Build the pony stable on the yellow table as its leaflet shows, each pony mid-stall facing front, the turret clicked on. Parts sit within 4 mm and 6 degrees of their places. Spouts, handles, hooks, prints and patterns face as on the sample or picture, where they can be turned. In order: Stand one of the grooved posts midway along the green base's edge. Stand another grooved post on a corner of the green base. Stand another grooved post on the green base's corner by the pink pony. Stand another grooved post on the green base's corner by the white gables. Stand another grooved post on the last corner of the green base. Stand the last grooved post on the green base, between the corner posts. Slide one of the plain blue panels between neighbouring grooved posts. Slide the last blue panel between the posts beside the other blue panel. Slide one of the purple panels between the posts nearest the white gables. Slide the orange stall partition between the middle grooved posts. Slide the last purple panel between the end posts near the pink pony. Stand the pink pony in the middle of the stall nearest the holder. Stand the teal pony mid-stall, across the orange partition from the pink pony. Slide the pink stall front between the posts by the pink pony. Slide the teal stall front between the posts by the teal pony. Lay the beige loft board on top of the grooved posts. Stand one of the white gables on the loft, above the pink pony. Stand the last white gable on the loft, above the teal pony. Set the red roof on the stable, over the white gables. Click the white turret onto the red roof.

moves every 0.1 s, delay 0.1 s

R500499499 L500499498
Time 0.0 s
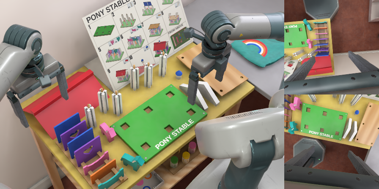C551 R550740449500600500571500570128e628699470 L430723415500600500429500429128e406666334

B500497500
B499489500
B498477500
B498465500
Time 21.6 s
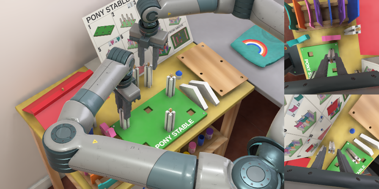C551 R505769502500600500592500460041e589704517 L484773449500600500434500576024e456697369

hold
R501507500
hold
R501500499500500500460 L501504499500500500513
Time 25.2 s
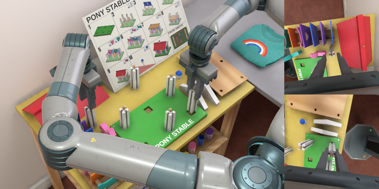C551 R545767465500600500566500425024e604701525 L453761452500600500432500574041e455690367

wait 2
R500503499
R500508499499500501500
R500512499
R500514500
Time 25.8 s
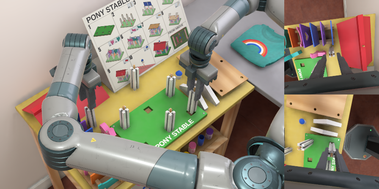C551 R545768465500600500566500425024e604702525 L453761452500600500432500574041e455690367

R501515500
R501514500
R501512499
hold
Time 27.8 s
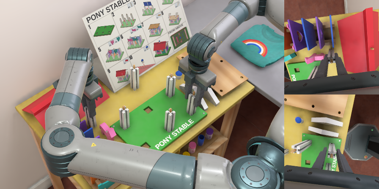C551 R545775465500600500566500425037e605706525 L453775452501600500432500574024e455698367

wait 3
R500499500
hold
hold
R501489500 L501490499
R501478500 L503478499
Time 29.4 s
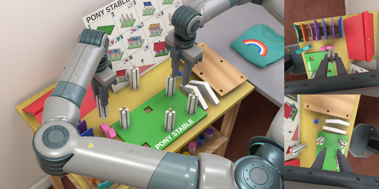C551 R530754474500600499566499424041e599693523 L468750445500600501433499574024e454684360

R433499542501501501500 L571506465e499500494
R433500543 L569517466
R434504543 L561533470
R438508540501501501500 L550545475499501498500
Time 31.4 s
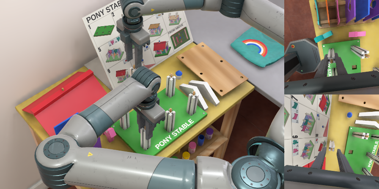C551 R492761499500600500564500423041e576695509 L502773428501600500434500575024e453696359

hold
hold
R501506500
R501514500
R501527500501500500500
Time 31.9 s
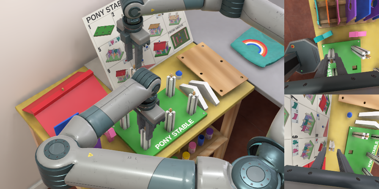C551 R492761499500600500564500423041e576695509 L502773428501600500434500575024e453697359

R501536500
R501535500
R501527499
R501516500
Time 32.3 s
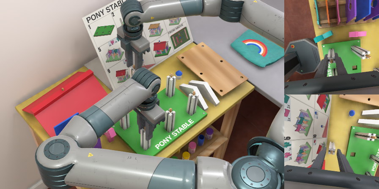C551 R492769499500600500564500423041e576701508 L502773428501600500434500575024e453697359

hold
hold
R501500500500500500460 L501504499500500500513
hold
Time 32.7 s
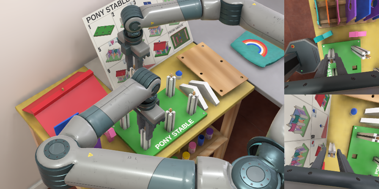C551 R492775499500600501564500423041e576703508 L502773428501600500434500575024e453697359

hold
hold
hold
hold
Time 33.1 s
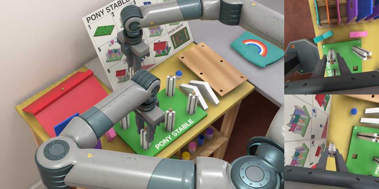C551 R492775499500600501564500423024e576703508 L502775427501600500434500575037e453698358

L501499500
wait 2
L501491500e500493501
R502498499 L501480500e499485500
R503492497 L501461500
R505485492 L499447500
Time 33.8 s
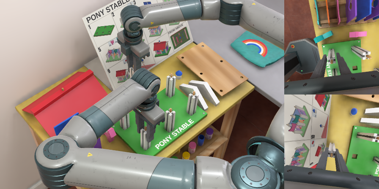C551 R492775499500600501564500423024e576703508 L502773427501600500434500575037e453696358

R510477479 L487443502
R517474463 L472450504
R522475450500499500500 L454466508500501500500
R526479442 L440481510500501500484
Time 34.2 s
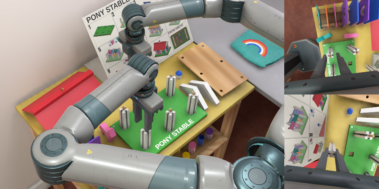C551 R494770494500600501564501423024e578701510 L499757428501600500434500575037e453687356

R527486439499498499500 L432492512e498500484
R527493440 L428497512500501501500e499500490
R522501452 L427499512
R516509467 L427500512
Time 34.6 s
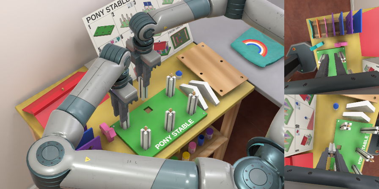C551 R501764476500600501565501424024e579698511 L480752432501600500434501576021e453685351

R509510483499500500500 L427500513500501501500
L427500513
L427501513
L430505512500501502500e502503518
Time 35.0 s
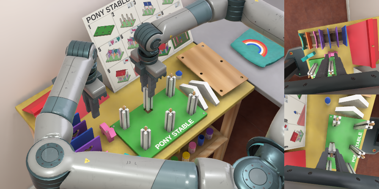C551 R505767468500600500566500425024e578700510 L460752435502600500435501576021e453686351

L442519510
L458534507
L476540504
L489537502
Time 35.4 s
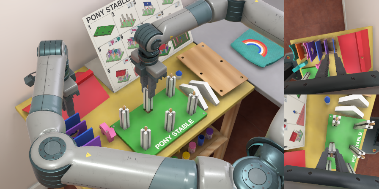C551 R505767468500600500566500425024e578701510 L437757439501600500436501577021e453688355

L497525501
hold
hold
R502499500
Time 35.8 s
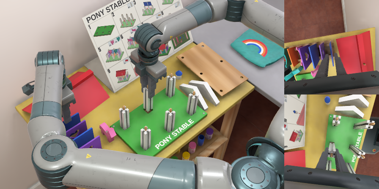C551 R505767468500600500566500425024e578700510 L434766440500600500436500577021e453693356

hold
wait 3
L502498501
hold
hold
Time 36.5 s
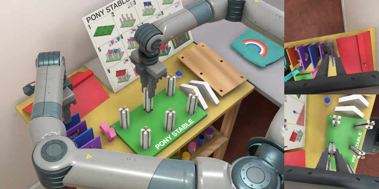C551 R505767468500600500566500425024e578701510 L434767440500600500436500577021e453693356

R501503500
R501507499501499501500
R501511499
R501513499
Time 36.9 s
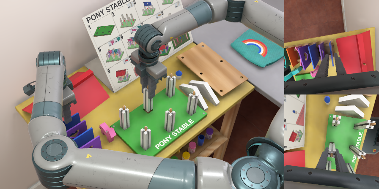C551 R505769468500600500566500425024e578701510 L435767440500600500436500577021e453693357

R502514500
R502515500
hold
R501509500
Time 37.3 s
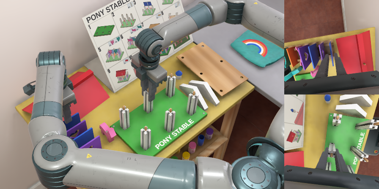C551 R505772468499600501566501425024e578703510 L435767440500600500436500577021e453693357

hold
hold
hold
L501508500
L501518500
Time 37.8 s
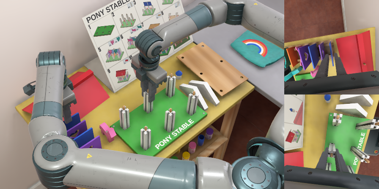C551 R505773468500600501566501425024e578704510 L435767440500600500436500577021e453693357

L501524500
L501524500
L501517500
hold
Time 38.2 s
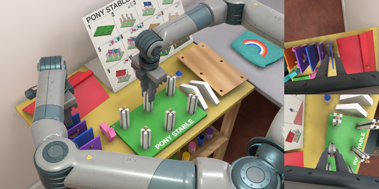C551 R505773468500600501566501425024e578704510 L435773440500600500436500577021e453697357

hold
R501504499500500500513 L501500500500500500479
hold
hold
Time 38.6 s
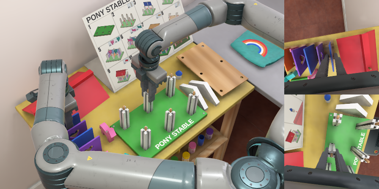C551 R505773468500600501566501425024e578704510 L435776440500600500436500577021e453698357

hold
hold
hold
hold
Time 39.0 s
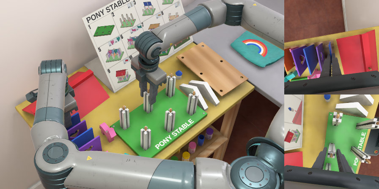C551 R505775467500600501566501425037e578705510 L435776440500600500436500577003e453698357

R502489500 L501489499e500492503
R502479501 L501478499
R507466506500494500500 L501459500
R513459512500488500500 L504445501
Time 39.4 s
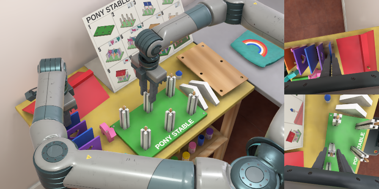C551 R505771468500600501566501425037e578703510 L434772440500600500436500577003e453696357

R523462523500481500500 L513438506
R530469532500477500500 L525439511
R536478538499474500500 L541448518e504474516
R539483542499473500500 L552458524
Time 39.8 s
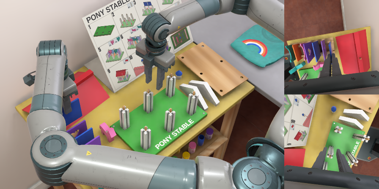C551 R511760475499600501580501439037e584697515 L438755442500600500436500577003e453689357

R540487542500473499500 L560466527
R541488543500473499500 L564471528500499500500
R540488543500473499500 L565472529
R540488543500473500500 L566473529e511484535
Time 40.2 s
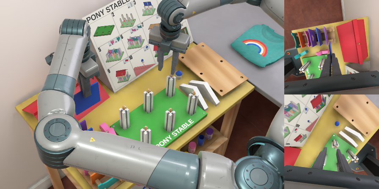C551 R523756488499600501594501465037e598694523 L456744450500600500436500577003e455682363

R540488543500473500500 L566473530e513483538
R541489543500472500500 L566473529e516481542
R540488543500472499500 L565473529e518482543
R540489543500472499500 L565473529500499499500e520482543
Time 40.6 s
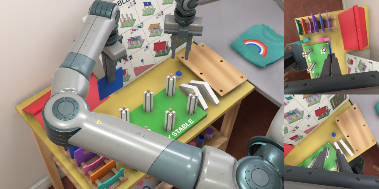C551 R535753501499600500600501494037e614692529 L476736459499600500435500576003e458676374

R540488543500473499500 L565473529e523482545
R540488542500473499500 L565473529e525483545
R540488542500473500500 L565474529e528482546
R540489542501473500500 L564479528
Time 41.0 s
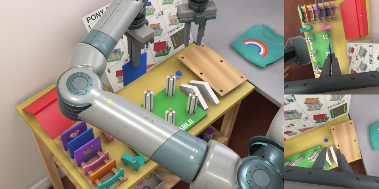C551 R548749515500600499597500523037e629691532 L496728468500600500435500576003e465670387

R540492543501473500500 L557496525
R538496541501473499500 L548517520
R531505534501477499500 L531540513500499500500
R522512524500481499500 L516555506e502532514
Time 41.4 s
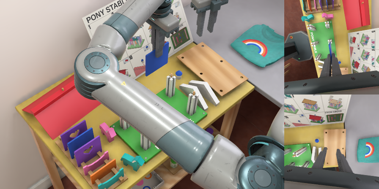C551 R560747528500600500587500550037e643691533 L514727476500600500434500575003e473667400

R512512513 L506554501e498530507
L501543499
R503502500501498500500 L500526498
R502499499501499500500
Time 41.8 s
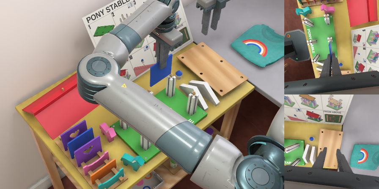C551 R564751533500600499580500560037e648692533 L516743478500600500434500575003e474676404

hold
hold
L500500499
hold
hold
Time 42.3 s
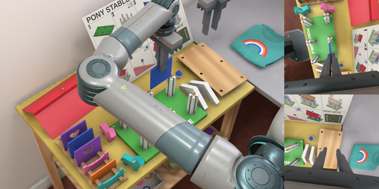C551 R564751533500600500579500561037e649692533 L516745477500600500434500575003e473677404

hold
R499499498 L500499498
R499498497 L499499497
hold
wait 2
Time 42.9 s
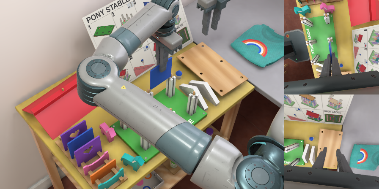C551 R564751533500600500579500561037e649692533 L516745477500600500434500575003e473678404

hold
L500502498501501500500
L500505498
L499509498
L500513498
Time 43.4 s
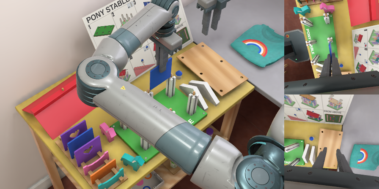C551 R564751532500600500579500561037e648692533 L516746477500600500434500575003e473678403

L500526499
L501541499
L500557499
L500564499e499538502
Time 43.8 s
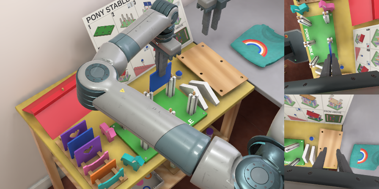C551 R564751532500600500579500561037e648692533 L516753477500600500434500576003e472682403

L500556498
L500542498
L501524498
hold
